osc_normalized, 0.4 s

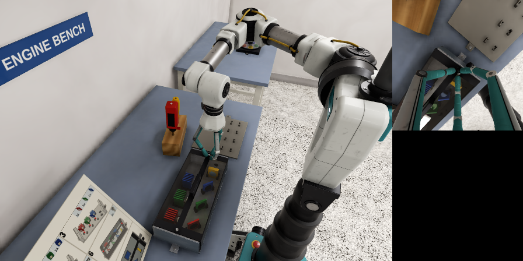R 361 -33 75, 0 0 -100, -97 -25 0, 13, tips 0 -13 200, 11 7 200, -11 7 200. Base. Camera 148 557 741, 32 -68 -66, -90 -43 2

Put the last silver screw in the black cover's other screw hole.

[0.003, -0.002, -0.005, 0.000, 0.000, 0.000, 0.96, 0.000, 0.029, 0.002, -0.021, -0.017, 0.004, 0.022, -0.016, 0.003, 0.000, 0.000, 0.000]
